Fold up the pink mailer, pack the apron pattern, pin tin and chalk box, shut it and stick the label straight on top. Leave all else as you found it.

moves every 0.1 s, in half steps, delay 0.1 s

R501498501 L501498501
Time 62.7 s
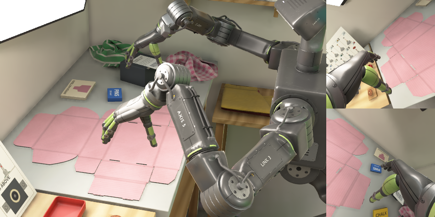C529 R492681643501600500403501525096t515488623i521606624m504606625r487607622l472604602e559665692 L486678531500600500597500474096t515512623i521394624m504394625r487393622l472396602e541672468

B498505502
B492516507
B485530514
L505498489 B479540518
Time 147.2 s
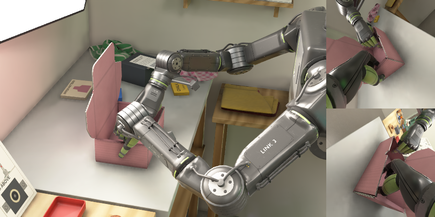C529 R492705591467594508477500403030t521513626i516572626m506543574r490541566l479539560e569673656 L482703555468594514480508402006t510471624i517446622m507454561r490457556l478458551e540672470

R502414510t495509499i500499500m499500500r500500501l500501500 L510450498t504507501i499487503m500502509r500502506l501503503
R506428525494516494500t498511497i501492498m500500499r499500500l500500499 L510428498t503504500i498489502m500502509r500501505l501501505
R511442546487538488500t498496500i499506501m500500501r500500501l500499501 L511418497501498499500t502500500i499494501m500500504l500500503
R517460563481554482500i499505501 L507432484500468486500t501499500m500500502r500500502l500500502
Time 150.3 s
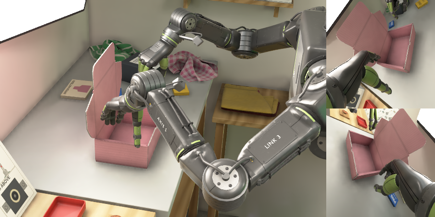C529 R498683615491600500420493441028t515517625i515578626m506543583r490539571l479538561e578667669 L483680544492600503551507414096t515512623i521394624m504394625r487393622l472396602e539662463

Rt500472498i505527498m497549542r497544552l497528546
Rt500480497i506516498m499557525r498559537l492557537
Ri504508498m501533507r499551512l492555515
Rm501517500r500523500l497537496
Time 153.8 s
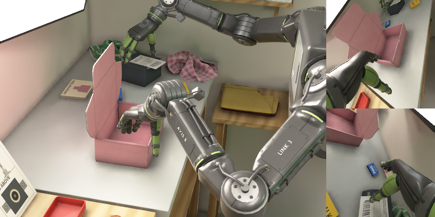C529 R481683665491600499423492437096t515488623i521606624m504606625r487607622l472602604e572658676 L493683536491600503555507417096t515512623i521394624m504394625r487393622l472396602e547664454

B539491557
B539491557
B534492549
B523494534
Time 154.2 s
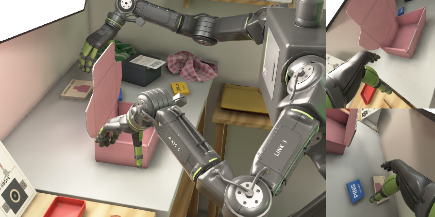C529 R450685650492600498433493426096t515488623i521606624m504606625r487607622l472602604e545658674 L481685523492600501567507426096t515512623i521394624m504394625r487393622l472396602e548664451

B509498515
hold
hold
hold
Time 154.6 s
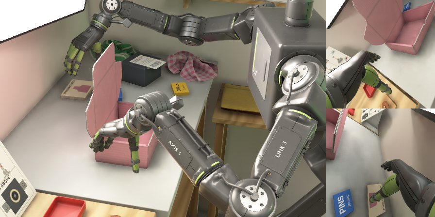C529 R445683644491600498436493423096t515488623i521606624m504606625r487607622l472602604e533658673 L481683519491600501570507429096t515512623i521394624m504394625r487393622l472396602e550664449

hold
hold
hold
hold
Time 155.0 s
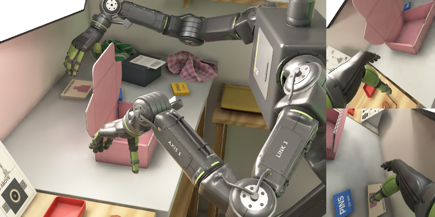C529 R443684644492600498436493423096t515488623i521606624m504606625r487607622l472602603e532658672 L480684519491600501570507429096t515512623i521394624m504394625r487393622l472396602e550664449

hold
hold
hold
R492508517499530499500
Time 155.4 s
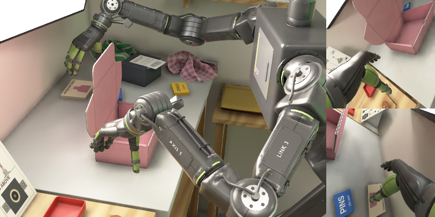C529 R444684644492600498436493424096t515488623i521606624m504606625r487607622l472602603e533658672 L480684519491600501570507429096t515512623i521394624m504394625r487393622l472396602e550664449

R485516533499560496500
R484518540499570496500
R481518540497570497500
R480518541497572497500
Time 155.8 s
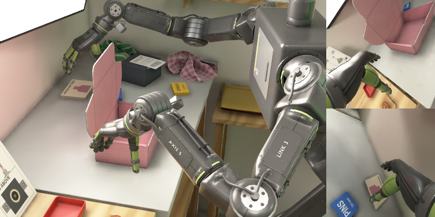C529 R440688652495600499408495462096t515488623i521606624m504606625r487607622l472603603e536660675 L480684519491600501570507429096t515512623i521394624m504394625r487393622l472396602e550664449

R481518540499570496500
R484516534500560497500
R486512529500550497500
R491508521499538499500
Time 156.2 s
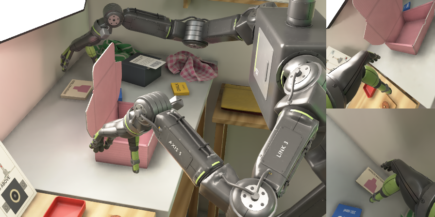C529 R436692660497600500400497503096t515488623i521606624m504606625r487607622l472603603e535660673 L480684519491600501570507429096t515512623i521394624m504394625r487393622l472396602e550664449

R495506514499526499500
R499502507501514499500
hold
hold
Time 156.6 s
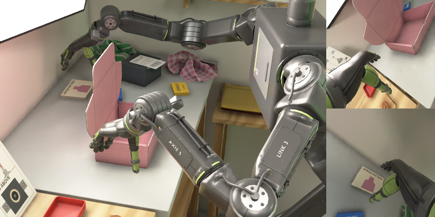C529 R435694662498600501402498520096t515488623i521606624m504606625r487607622l472603603e533661671 L480684519491600501570507429096t515512623i521394624m504394625r487393622l472396602e550664449

R501498499500500500500
hold
hold
hold
hold
hold
R503496500
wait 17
R497522494500498500500
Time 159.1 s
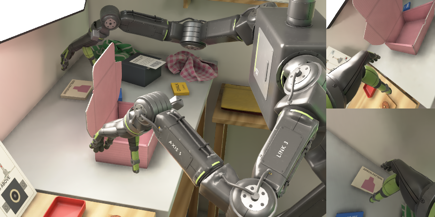C529 R435693662498600501402498520096t515488623i521606624m504606625r487607622l472603603e533661671 L480684519491600501570507429096t515512623i521394624m504394625r487393622l472396602e550664449

R493546490500496500500
R493558490500496500500
R493554493501496501500
R497548497
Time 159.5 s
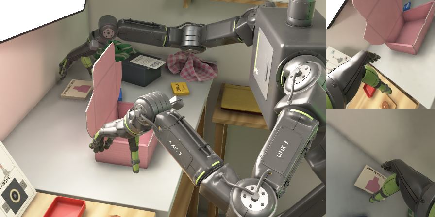C529 R433705661499600501401498517096t515488623i521606624m504606625r487607622l472603603e533665668 L480684519491600501570507429096t515512623i521394624m504394625r487393622l472396602e550664449

R501536499
R503528497499500501500
R501520499
R501510501500500500500
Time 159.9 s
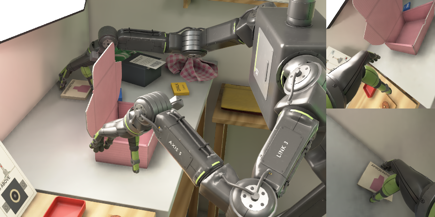C529 R433712660498600500401498517096t515488623i521606624m504606625r487607622l472603603e534667667 L480684519491600501570507429096t515512623i521394624m504394625r487393622l472396602e550664449

hold
R503500500
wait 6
Rt500509502i500494501m500495500r500495500l500496502
Rt500510502i500491501
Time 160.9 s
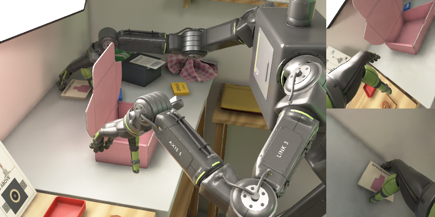C529 R433712660498600500401498516096t515488623i521605624m504606625r487606622l472603603e533668667 L480684519491600501570507429096t515512623i521394624m504394625r487393622l472396602e550664449

Ri500492501m500495500r500495500l500495502
Rt500507500i500494500m500495500r500495500l500495502
Ri500499500m500495500r500495500l500495502
Rt500502500m500494500r500495500l499494502
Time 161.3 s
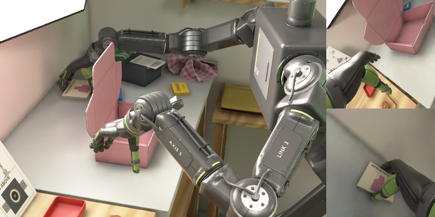C529 R433712661498600500401498516089t515494624i521596625m504600625r488598622l473591609e533667667 L480684519491600501570507429096t515512623i521394624m504394625r487393622l472396602e550664449

Rm500494500r500495500l499495501
Rt500500501m500494501r500501500l499498500
Rm500494500r500501500l500501499
Rt500508501i500497500m500499500r500499500l499509497
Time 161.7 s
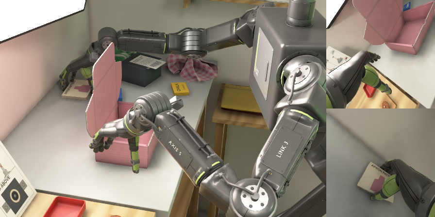C529 R433712661498600500401498516089t515493624i521597625m504596625r487597622l473583611e533667667 L480684519491600501570507429096t515512623i521394624m504394625r487393622l472396602e550664449

Rt500517502i500493501m500497500
Rt501525501i500489501m500495500r500497500
Rt501528501i500488501m500493500r500496501
Rt501526501
